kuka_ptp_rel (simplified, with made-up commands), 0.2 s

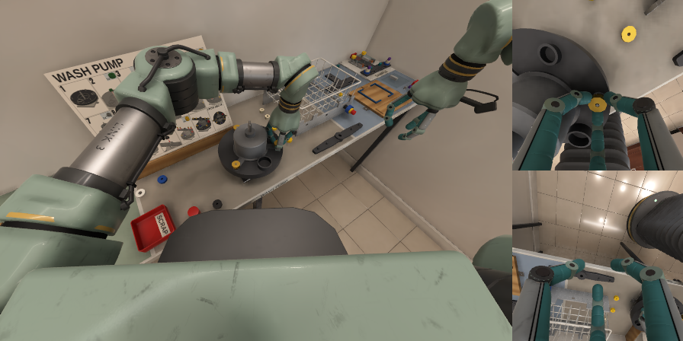R joints 105 70 -93 102 -126 124 66, 440 -432 210, 1 0 -100, -23 97 0, 45, tips 0 -30 147, 26 15 146, -26 15 146. L joints 94 -7 -102 70 -115 102 -25, 499 -99 96, 0 9 -100, 34 -94 -8, 21, tips 0 19 146, 16 -9 146, -16 -9 146. Torso joints 395. Base. Camera 96 -7 556, 53 -2 -85, -4 -100 0

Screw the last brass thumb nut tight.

R: PTP_REL {A1 0.02, A2 0.03, A3 0.01, A4 0.09, A5 -0.01, A6 0.03, A7 0.04}
R: GRIP(44.7)
L: PTP_REL {A1 0.09, A2 -0.03, A3 -0.08, A4 0.08, A5 0.08, A6 -0.10, A7 -0.85}
L: GRIP(6.0)
L: SET_thumb({thumb_x 0.0, thumb_y -2.8, thumb_z -1.7})
L: SET_index({index_x -2.7, index_y 1.1, index_z -2.1})
L: SET_middle({middle_x 2.3, middle_y 1.9, middle_z -1.7})
